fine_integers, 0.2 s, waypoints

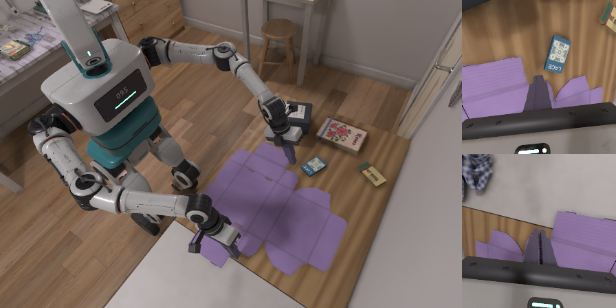R 712 -179 825, 34 0 -94, -94 -2 -34, 4. L 703 233 826, 34 1 -94, 94 2 34, 0. Base. Camera 923 -352 1728, -40 44 -81, 82 56 -10
71170,-17915,82522,-20504,20150,-3539,402,70332,23315,82588,20142,20575,3602,0,0,0,0

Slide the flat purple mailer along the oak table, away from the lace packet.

71135,-17886,82607,-20513,20141,-3569,0,70318,23305,82731,20119,20546,3627,0,1,1,-3
